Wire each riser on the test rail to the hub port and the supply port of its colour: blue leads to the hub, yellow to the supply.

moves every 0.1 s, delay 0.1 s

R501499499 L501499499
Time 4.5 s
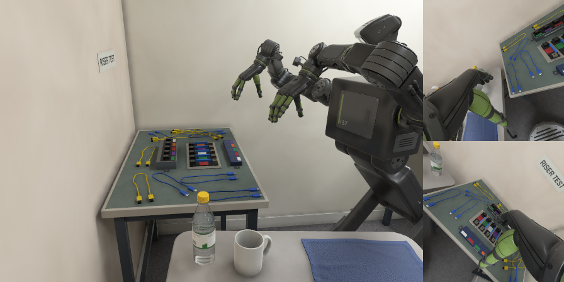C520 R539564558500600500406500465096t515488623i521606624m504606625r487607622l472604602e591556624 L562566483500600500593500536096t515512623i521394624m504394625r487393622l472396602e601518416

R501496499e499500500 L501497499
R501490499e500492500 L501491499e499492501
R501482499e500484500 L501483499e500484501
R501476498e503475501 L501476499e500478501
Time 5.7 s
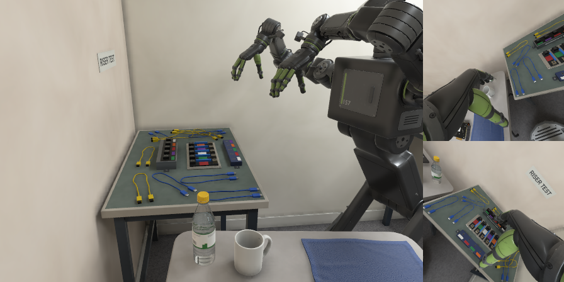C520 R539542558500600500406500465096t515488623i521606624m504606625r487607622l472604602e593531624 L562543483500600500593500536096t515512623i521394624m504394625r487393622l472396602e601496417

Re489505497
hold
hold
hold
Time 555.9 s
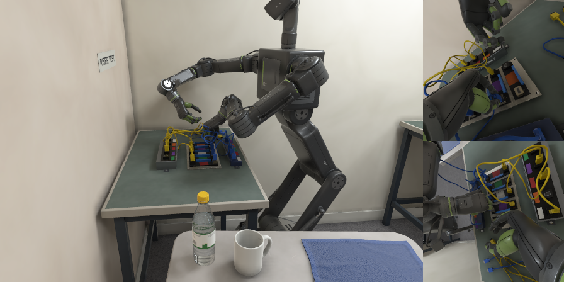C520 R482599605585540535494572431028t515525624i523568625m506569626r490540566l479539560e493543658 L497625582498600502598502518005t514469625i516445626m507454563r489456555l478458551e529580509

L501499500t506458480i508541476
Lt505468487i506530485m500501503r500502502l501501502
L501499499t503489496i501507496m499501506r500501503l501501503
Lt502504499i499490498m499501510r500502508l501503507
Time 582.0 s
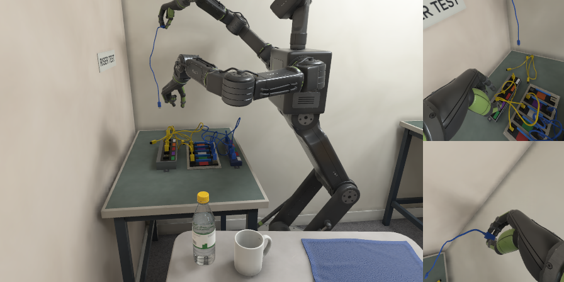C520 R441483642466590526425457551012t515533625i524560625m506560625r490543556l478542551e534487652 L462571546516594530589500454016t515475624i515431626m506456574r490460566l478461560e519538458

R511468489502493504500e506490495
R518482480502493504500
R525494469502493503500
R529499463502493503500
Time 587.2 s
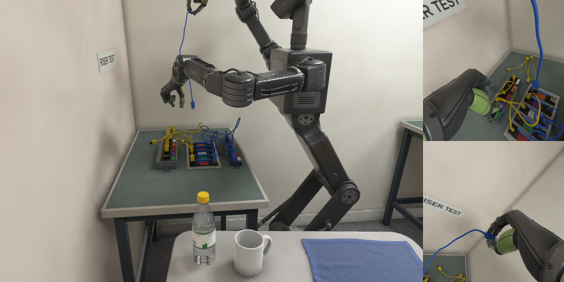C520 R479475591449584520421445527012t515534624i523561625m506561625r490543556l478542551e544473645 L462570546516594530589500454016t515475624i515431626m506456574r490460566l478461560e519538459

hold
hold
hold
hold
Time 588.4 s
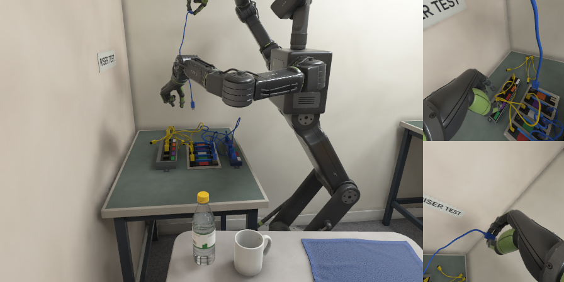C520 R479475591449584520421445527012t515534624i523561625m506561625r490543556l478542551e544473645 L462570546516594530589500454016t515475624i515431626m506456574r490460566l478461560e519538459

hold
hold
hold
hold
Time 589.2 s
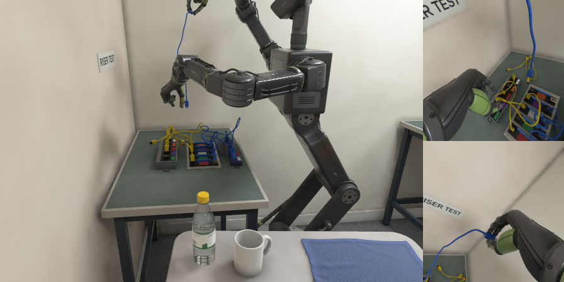C520 R479475591449584520421445527012t515534624i523561625m506561625r490543556l478542551e544473645 L462570546516594530589500454016t515475624i515431626m506456574r490460566l478461560e519538459

hold
hold
hold
hold
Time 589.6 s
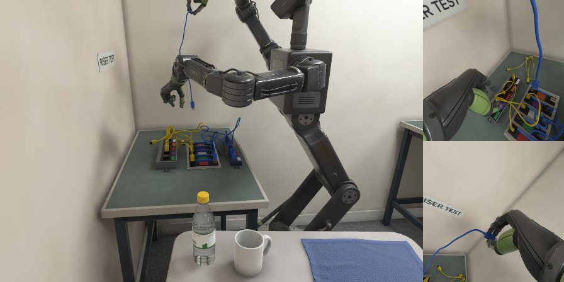C520 R479475591449584520421445527012t515534624i523561625m506561625r490543556l478542551e544473645 L462570546516594530589500454016t515475624i515431626m506456574r490460566l478461560e519538459

hold
hold
hold
hold
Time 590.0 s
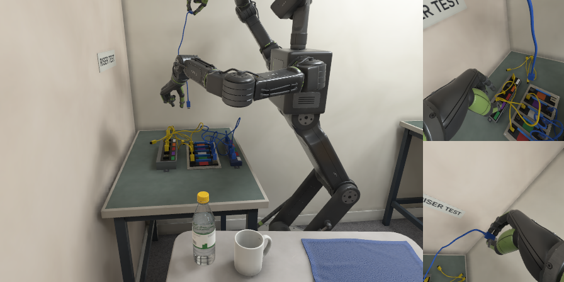C520 R479475591449584520421445527012t515534624i523561625m506561625r490543556l478542551e544473645 L462570546516594530589500454016t515475624i515431626m506456574r490460566l478461560e519538459

hold
hold
hold
hold
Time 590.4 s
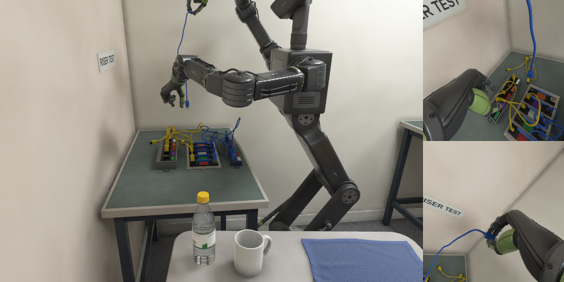C520 R479475591449584520421445527012t515534624i523561625m506561625r490543556l478542551e544473645 L462570546516594530589500454016t515475624i515431626m506456574r490460566l478461560e519538459

hold
hold
hold
hold
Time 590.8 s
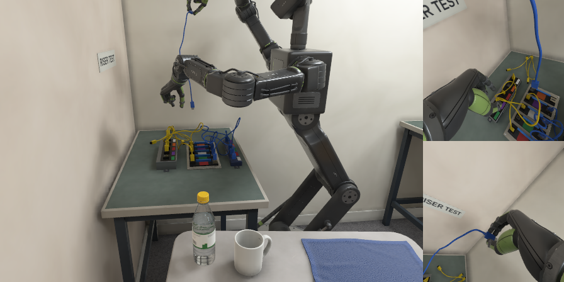C520 R479475591449584520421445527012t515534624i523561625m506561625r490543556l478542551e544473645 L462570546516594530589500454016t515475624i515431626m506456574r490460566l478461560e519538459

hold
hold
hold
hold
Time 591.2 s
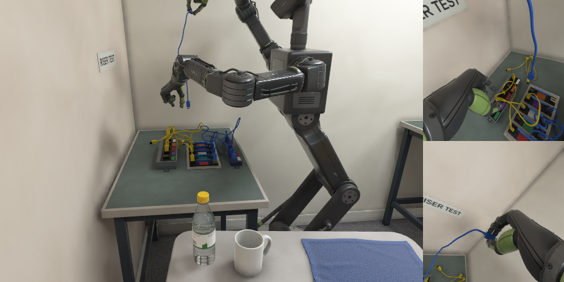C520 R479475591449584520421445527012t515534624i523561625m506561625r490543556l478542551e544473645 L462570546516594530589500454016t515475624i515431626m506456574r490460566l478461560e519538459

hold
hold
hold
hold
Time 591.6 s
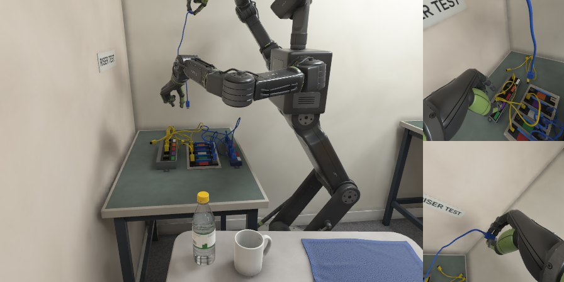C520 R479475591449584520421445527012t515534624i523561625m506561625r490543556l478542551e544473645 L462570546516594530589500454016t515475624i515431626m506456574r490460566l478461560e519538459

hold
hold
hold
hold
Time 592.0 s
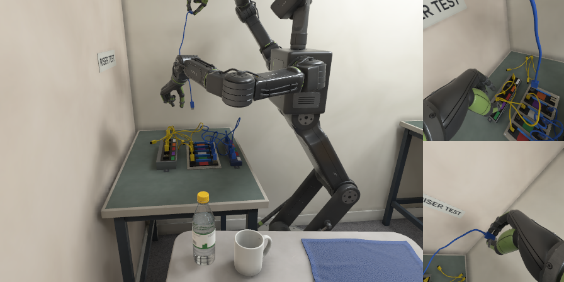C520 R479475591449584520421445527012t515534624i523561625m506561625r490543556l478542551e544473645 L462570546516594530589500454016t515475624i515431626m506456574r490460566l478461560e519538459

hold
hold
hold
hold
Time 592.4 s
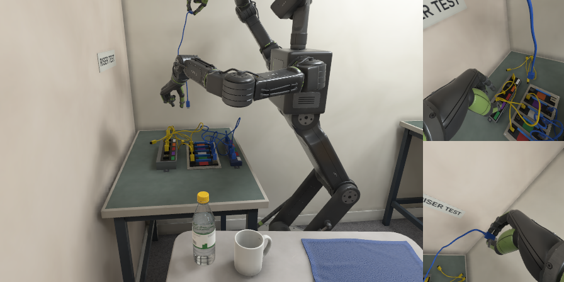C520 R479475591449584520421445527012t515534624i523561625m506561625r490543556l478542551e544473645 L462570546516594530589500454016t515475624i515431626m506456574r490460566l478461560e519538459

hold
hold
hold
hold
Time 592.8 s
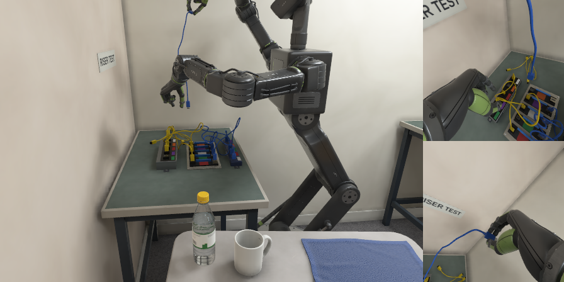C520 R479475591449584520421445527012t515534624i523561625m506561625r490543556l478542551e544473645 L462570546516594530589500454016t515475624i515431626m506456574r490460566l478461560e519538459

hold
hold
hold
Rt501514495i499492497
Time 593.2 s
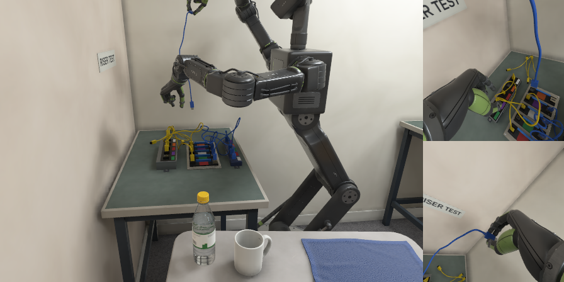C520 R479475591449584520421445527012t515534624i523561625m506561625r490543556l478542551e544473645 L462570546516594530589500454016t515475624i515431626m506456574r490460566l478461560e519538459

hold
hold
hold
hold
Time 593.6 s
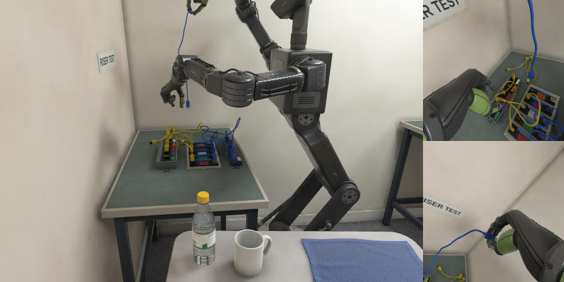C520 R479475591449584520421445527012t515533624i523560625m506561625r490543556l478542551e544473645 L462570546516594530589500454016t515475624i515431626m506456574r490460566l478461560e519538459

hold
hold
hold
hold
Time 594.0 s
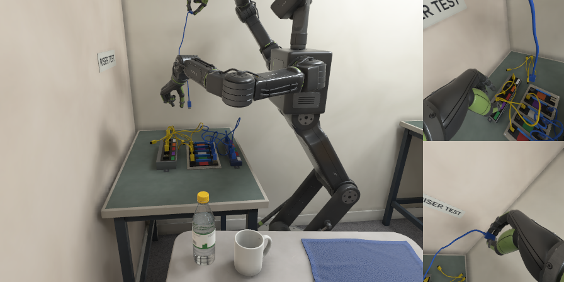C520 R479475591449584520421445527012t515533624i523560625m506561625r490543556l478542551e544473645 L462570546516594530589500454016t515475624i515431626m506456574r490460566l478461560e519538459

hold
hold
hold
hold
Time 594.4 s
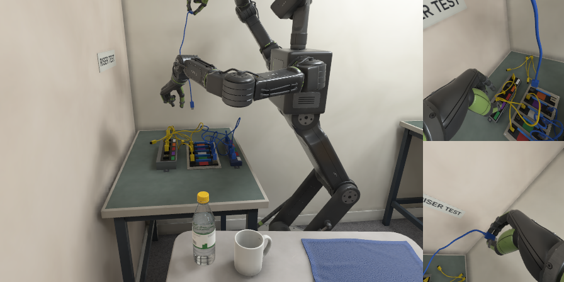C520 R479475591449584520421445527012t515533624i523560625m506561625r490543556l478542551e544473645 L462570546516594530589500454016t515475624i515431626m506456574r490460566l478461560e519538459

hold
hold
Rt503514496
hold
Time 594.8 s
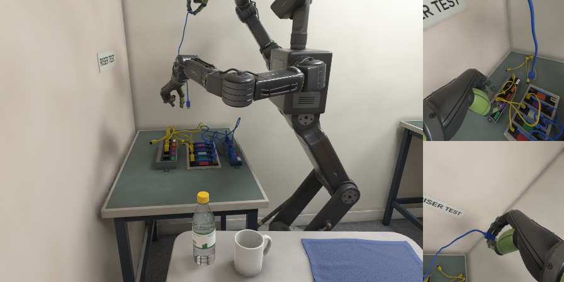C520 R479475591449584520421445527012t515533624i523560625m506561625r490543556l478542551e544473645 L462570546516594530589500454016t515475624i515431626m506456574r490460566l478461560e519538459

hold
hold
hold
hold
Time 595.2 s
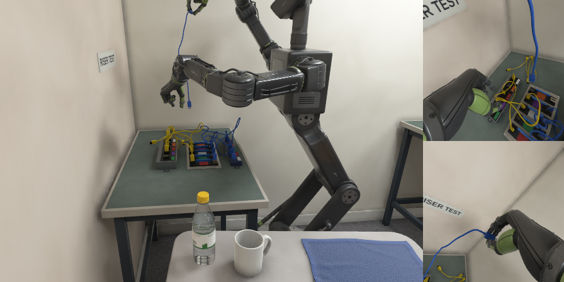C520 R479475591449584520421445527012t516533624i523560625m506560624r490543556l478542551e544473645 L462570546516594530589500454016t515475624i515431626m506456574r490460566l478461560e519538459

hold
hold
hold
hold
